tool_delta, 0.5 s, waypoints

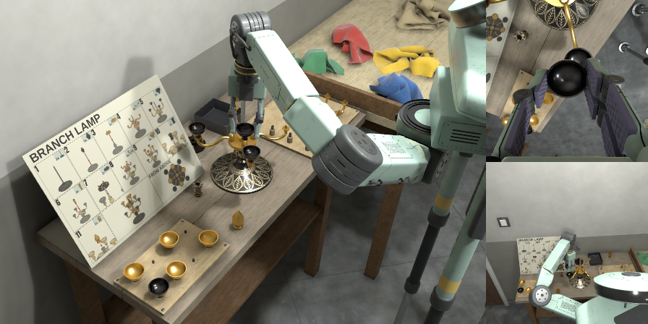R 19 747 1022, -3 100 -2, 100 2 -9, 42. Base. Camera 981, 1 64 77, 100 -2 0

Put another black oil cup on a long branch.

R608582501497502500490 B500500500
